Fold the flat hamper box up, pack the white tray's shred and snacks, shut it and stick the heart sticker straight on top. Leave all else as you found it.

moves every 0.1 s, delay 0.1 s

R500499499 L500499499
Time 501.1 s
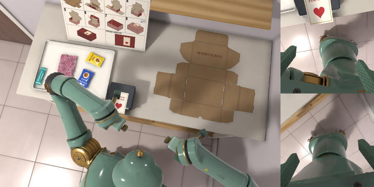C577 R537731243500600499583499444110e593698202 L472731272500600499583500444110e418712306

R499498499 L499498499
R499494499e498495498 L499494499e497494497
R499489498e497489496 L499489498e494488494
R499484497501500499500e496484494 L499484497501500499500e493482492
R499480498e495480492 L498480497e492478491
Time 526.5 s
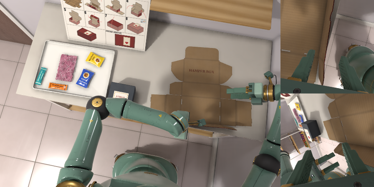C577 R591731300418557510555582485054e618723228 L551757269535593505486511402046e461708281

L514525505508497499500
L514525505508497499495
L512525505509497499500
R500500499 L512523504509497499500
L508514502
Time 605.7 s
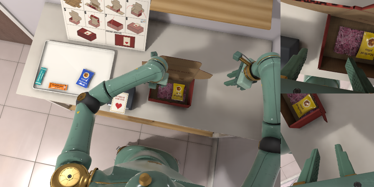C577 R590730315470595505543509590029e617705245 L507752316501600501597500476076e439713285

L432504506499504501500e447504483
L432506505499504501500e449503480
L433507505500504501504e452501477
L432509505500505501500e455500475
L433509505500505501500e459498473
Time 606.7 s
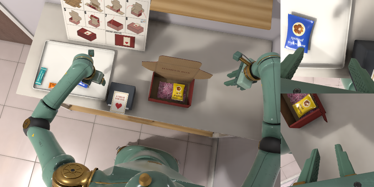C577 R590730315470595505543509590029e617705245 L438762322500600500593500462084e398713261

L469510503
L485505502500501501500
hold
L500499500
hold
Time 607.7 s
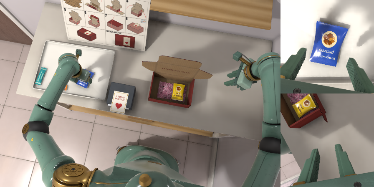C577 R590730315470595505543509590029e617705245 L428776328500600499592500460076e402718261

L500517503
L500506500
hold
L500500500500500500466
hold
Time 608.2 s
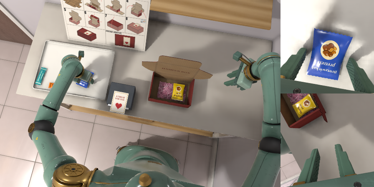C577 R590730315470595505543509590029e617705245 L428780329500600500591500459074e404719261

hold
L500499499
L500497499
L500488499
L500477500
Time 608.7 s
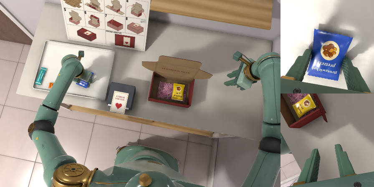C577 R590730315470595505543509590029e617705245 L428778329500600500591500459057e403719261

L500471500
L500472499
L500483499
hold
hold
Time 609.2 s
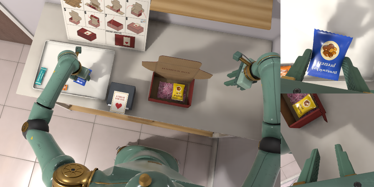C577 R590730315470595505543509590029e617705245 L428768329500600500591500460057e400714262

L500500499
L504498498
L525489495500499500500
L548480491e512503511
L561477489500499500500
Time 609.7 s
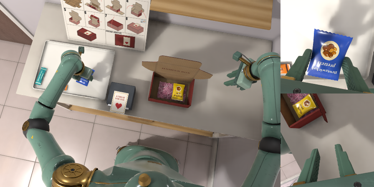C577 R590730315470595505543509590029e617705245 L437764327500600500592501460057e402715264

L563478488499498499500
L563479489499497499500
L563480489499497499500
L565482489499497500500e536497526
L566485489500496500500e540498525
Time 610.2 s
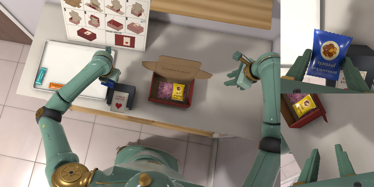C577 R590730315470595505543509590029e617705245 L470753322500600500594500465057e416713277

L566488489500495499500e543497523
L565490490500495499500e546495521
L565493490499495499500e549496517
L566497489500494499500e553497512
L566503489500493499500e555500505
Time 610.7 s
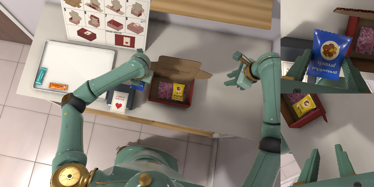C577 R590730315470595505543509590029e617705245 L505749317499600500596501474057e441711287

L563509489500494499500e555504499
L550523491501495499500
L534535496501496499500
L516544500
L505546502
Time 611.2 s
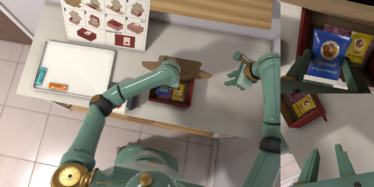C577 R590730315470595505543509590029e617705245 L528765314499600499598501482057e463716283

L500542502
L499532502501500499515
L498518500501500499509
L498507500
hold
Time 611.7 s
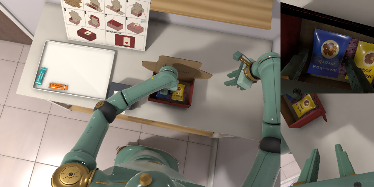C577 R590730315470595505543509590029e617705245 L528776314500600500598500482066e464721279

hold
hold
L500479499
L498458499500500500505
L490448499
L478451498499500501507
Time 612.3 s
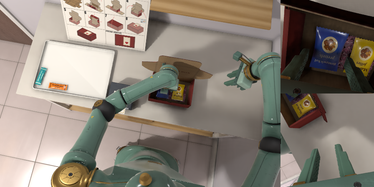C577 R590730315470595505543509590029e617705245 L526763314500600501598500482071e461718282

L459463498
L443479498499499500505
L433490497e437498497
L431496497499499501504e439500489
L432500498e441499484
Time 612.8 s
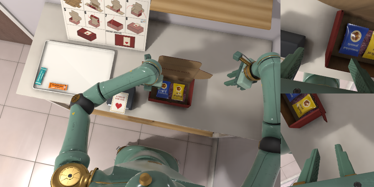C577 R590730315470595505543509590029e617705245 L502752313501600501598499483088e434714283

L432503499500500501504e443498480
L432505499e445498475
L432506499500499501503e449496471
L432507500e453495469
L432508500500500501504e456493467
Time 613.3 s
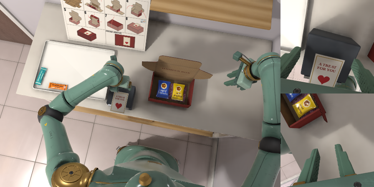C577 R590730315470595505543509590029e617705245 L467754313501600501599500484094e406713270

L433509500e460490467
L433509501500500501504e465487467
L433510501e469485469
L434510501500500501503e472483471
L434511501e476483473
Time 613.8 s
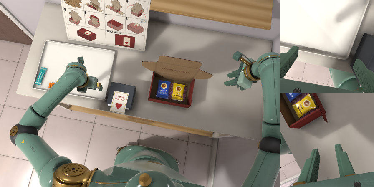C577 R590730315470595505543509590029e617705245 L432760313501600500599499484106e388706253

L435510501501499501503e480482476
L437509500e483482480
L443508499e487485485
L456506499
L471503499
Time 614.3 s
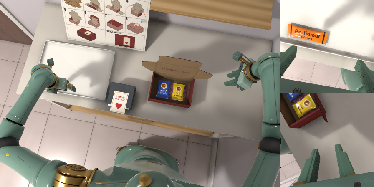C577 R590730315470595505543509590029e617705245 L400765313501600500599499485108e380698243

L485501499
hold
hold
hold
hold
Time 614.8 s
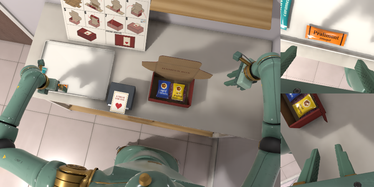C577 R590730315470595505543509590029e617705245 L394766313500600500599500485108e379697243

L497515510500499500500
L495530518
L497536515
L499530506
L500518500
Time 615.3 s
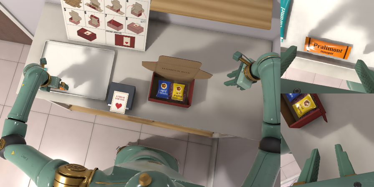C577 R590730315470595505543509590029e617705245 L393777318501600499599499486108e386708247

hold
hold
L500500500500500501468
hold
L500499499
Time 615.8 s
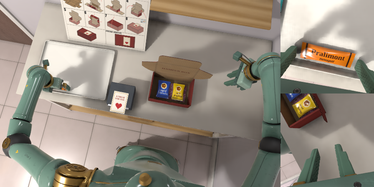C577 R590730315470595505543509590029e617705245 L393780318500600500599500486093e387709247

hold
L500497500
L500488500
L500477499
L500472499
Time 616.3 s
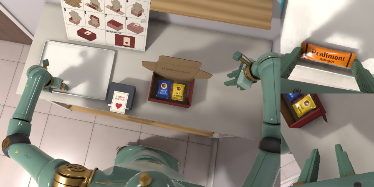C577 R590730315470595505543509590029e617705245 L393777318499600500599501486092e385707247

L500473499500500499500
L500483499
L500493499
hold
hold
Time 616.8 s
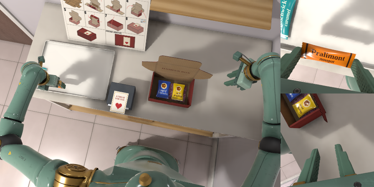C577 R590730315470595505543509590029e617705245 L393768318500600500599500486092e383702247

L526494497e503504501
L553488494
L567485492
L566486492
L566487492499499499500
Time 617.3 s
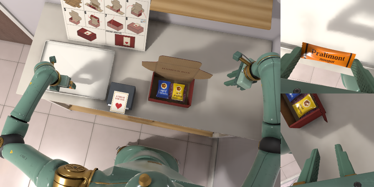C577 R590730315470595505543509590029e617705245 L414763316499600501599501486092e385704250

L566488492
L567488493e524517525
L567488493e529517528
L566489493e532513530
L566489493499500499500e536509531
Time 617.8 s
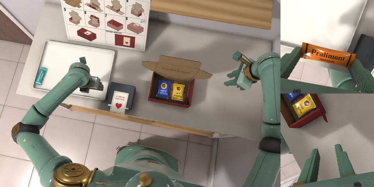C577 R590730315470595505543509590029e617705245 L452757312499600501599501486092e398711264

L566490493e539507532
L566490493e543505531
L566491494500501499500e546503529
L567492494e550500527
L566493495e554499524
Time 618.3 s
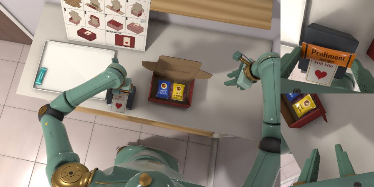C577 R590730315470595505543509590029e617705245 L483752309499600500599501485092e422713280

L566494495e556499520
L566496496500501499500e559499514
L567498497e561499508
L567502497500501499500e563501501
L564509498500502499500e562504493
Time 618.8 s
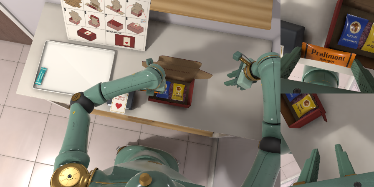C577 R590730315470595505543509590029e617705245 L518750307499600500599501484092e454712287

L548524500
L530537502501502498500
L513540503
L504534503
L500527502
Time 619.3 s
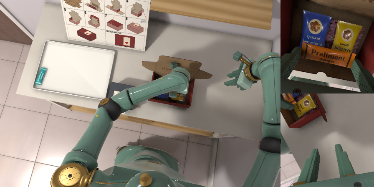C577 R590730315470595505543509590029e617705245 L536764308499600500598500481092e470718280

L499522501500500500514
L498513500500500500509
hold
L499501500
hold
